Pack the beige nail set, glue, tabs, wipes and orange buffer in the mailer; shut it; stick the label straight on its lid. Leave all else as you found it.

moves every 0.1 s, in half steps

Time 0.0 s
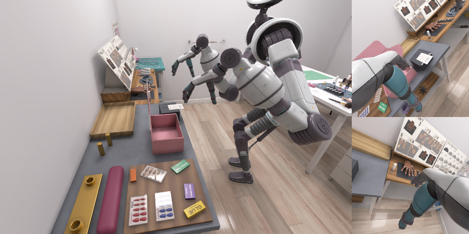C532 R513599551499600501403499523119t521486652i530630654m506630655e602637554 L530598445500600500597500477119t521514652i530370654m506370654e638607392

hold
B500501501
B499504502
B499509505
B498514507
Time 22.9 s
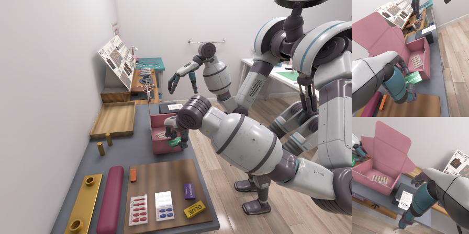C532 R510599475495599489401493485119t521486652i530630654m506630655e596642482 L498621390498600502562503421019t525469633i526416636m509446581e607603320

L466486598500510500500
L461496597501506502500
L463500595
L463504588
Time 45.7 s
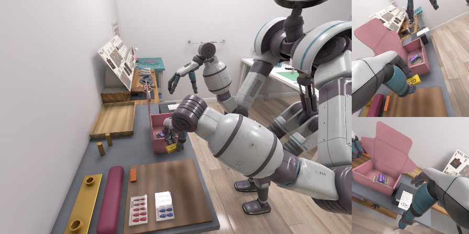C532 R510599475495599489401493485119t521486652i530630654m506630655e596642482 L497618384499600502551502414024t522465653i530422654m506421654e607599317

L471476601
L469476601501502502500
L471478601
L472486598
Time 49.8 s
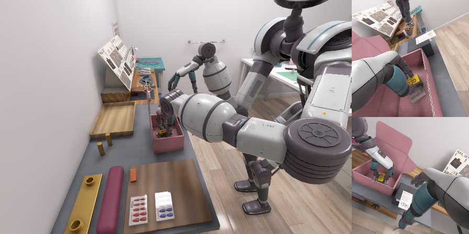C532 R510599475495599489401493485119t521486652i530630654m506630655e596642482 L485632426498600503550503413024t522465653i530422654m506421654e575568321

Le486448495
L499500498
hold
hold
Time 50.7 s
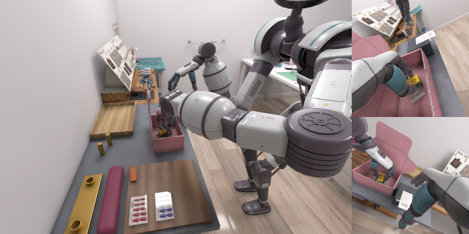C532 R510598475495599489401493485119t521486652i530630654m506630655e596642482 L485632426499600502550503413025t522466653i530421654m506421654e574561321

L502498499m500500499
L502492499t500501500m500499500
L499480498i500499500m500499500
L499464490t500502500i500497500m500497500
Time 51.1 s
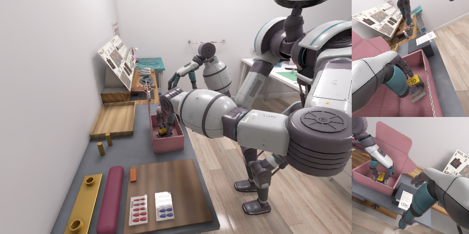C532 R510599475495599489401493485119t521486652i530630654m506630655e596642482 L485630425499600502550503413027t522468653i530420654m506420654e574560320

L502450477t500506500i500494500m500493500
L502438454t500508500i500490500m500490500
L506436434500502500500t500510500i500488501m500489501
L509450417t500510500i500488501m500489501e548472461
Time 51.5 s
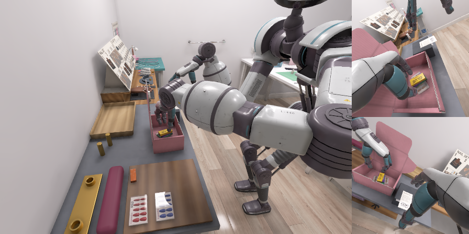C532 R510599475495599489401493485119t521486652i530630654m506630655e596642482 L487617415498600502549503413049t521477653i530408655m506408654e579556315

L511468406502504499500t500511500i500488500m500489500e555476459
L512490396502504499500t500511500i500489500m500489500e562486459
L515504391499506498500e561494463
L518514388499506498500e560498468
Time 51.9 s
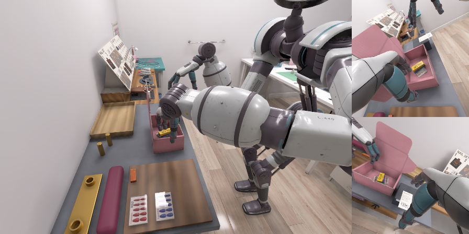C532 R510599475495599489401493485119t521486652i530630654m506630655e596642482 L490615393498600503546503411073t521489653i530395655m506396655e592552307

L516512388499506498500e558494470
L516512388500506500500
L515514391499506498500
L502516398499506498500
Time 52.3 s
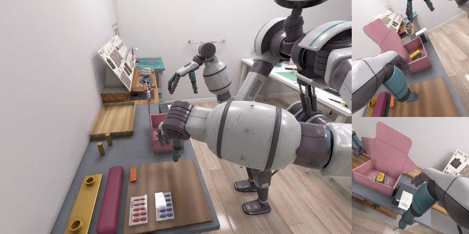C532 R510599475495599489401493485119t521486652i530630654m506630655e596642482 L494617370499600504542504409074t521489653i530395655m506395655e603552301

L483520411498506499500
L452524436e472510513
L425528460498504501500e439514528
L402528482500506500500e412518544
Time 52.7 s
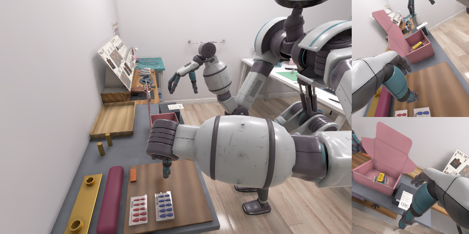C532 R510598475495599489401493485119t521486652i530630654m506630655e596642482 L486622358499600503540504408074t521489653i530395655m506395655e599554304

L394528499498510501500
L392524516498516501500
L401522524496518501500
L424528524496516501500
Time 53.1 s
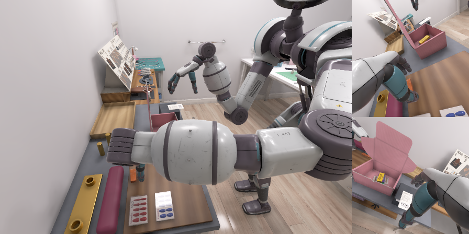C532 R510599475495599489401493485119t521486652i530630654m506630655e596642482 L462628359500600504528504404074t521489653i530395655m506395655e577560317

L447532518496512501500
L474530511498506501500
L491522504
L498512501
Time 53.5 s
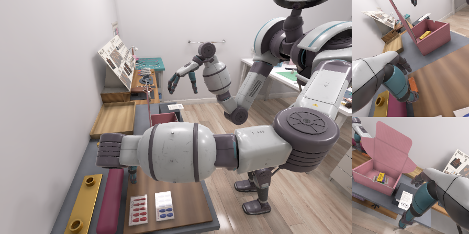C532 R510599475495599489401493485119t521486652i530630654m506630655e596642482 L458634361500600503524503403074t521489653i530395655m506395655e569563325

hold
hold
hold
hold
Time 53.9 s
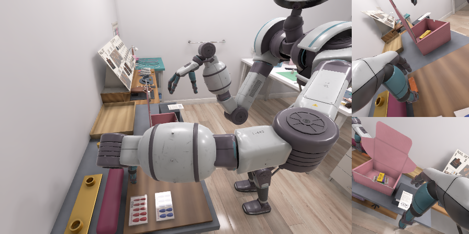C532 R510599475495599489401493485119t521486652i530630654m506630655e596642482 L457634361500600503525503403074t521489653i530395655m506395655e568564325

L501504496e500496500
L500506494e500494500
L501508496
L499508498498500501500
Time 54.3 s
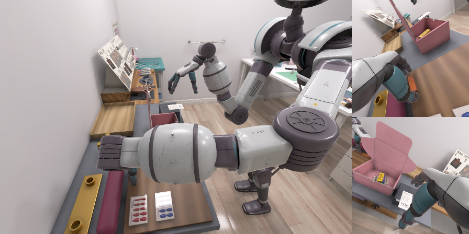C532 R510599475495599489401493485119t521486652i530630654m506630655e596642482 L458635360500600503525503403074t521489653i530395655m506395655e568563325

L499510498
L500510500
L500512500
L498510501
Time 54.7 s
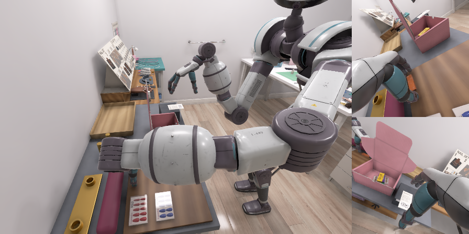C532 R510599475495599489401493485119t521486652i530630654m506630655e596642482 L458637360499600502525502403074t521489653i530395655m506395655e568564326

L500510500
L500510500
L500500500
hold
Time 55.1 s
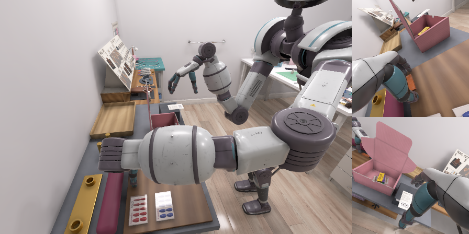C532 R510599475495599489401493485119t521486652i530630654m506630655e596642482 L457638360500600502525502403074t521489653i530395655m506395655e568564326

hold
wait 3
Lt500497500i500501500m500502500
Lt500493500i500504500m500505500
hold
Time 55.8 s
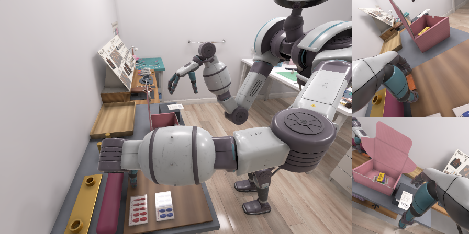C532 R510599475495599489401493485119t521486652i530630654m506630655e596642482 L457638360499600502525502403073t521489653i530396655m506396655e568564326

Li500504500m500505500
Lt500496500i500505500m500505500
Lt500496500i500505500m500505500
Li500505500m500505500
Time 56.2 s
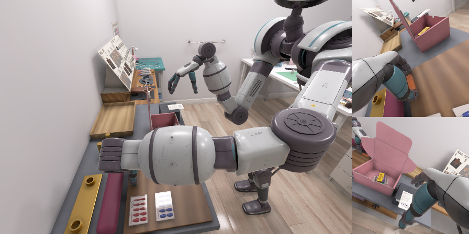C532 R510599475495599489401493485119t521486652i530630654m506630655e596642482 L457638360499600502525502403061t521483653i530402655m506403655e568564326

Lt500496500i500506500m500505500
Lt500501500i500506500m500500499
Lt500499500i500501500m500501500
Lt500494499i500502499m500502499
Lt500490499i500504499m500503500
Lt501489499i500505499m500503499
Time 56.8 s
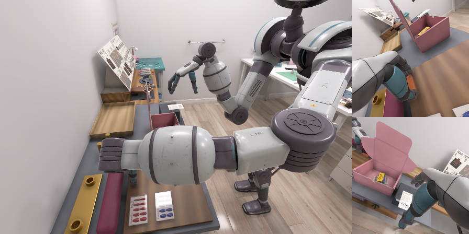C532 R510599475495599489401493485119t521486652i530630654m506630655e596642482 L457638360499600502525502403056t521482653i530406655m506406654e568564326

L502494499i500506499m500504499
L504486499t501490499i500507499m500505499
L516474498501494502500t500490499
L534466495501490502500
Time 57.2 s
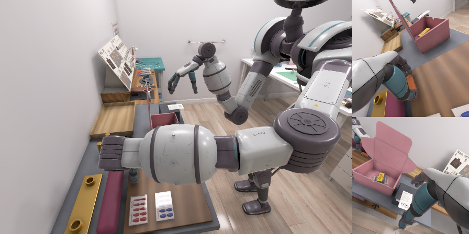C532 R510599475495599489401493485119t521486652i530630654m506630655e596642482 L459635360499600502526502403055t522482653i530406654m505406654e570563324

L561462495502484499500
L581462495502482499500e590470427
L596464496502482499500
L601464498502484499500
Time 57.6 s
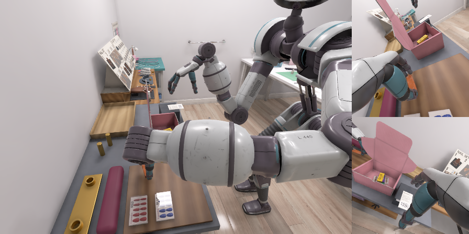C532 R510599475495599489401493485119t521486652i530630654m506630655e596642482 L474627359498600502538502407055t522482653i530406654m505406654e588558310

L597464506502486499500
L589468516502488499500
L563472537503492497500e553474474
L535476561503494497500
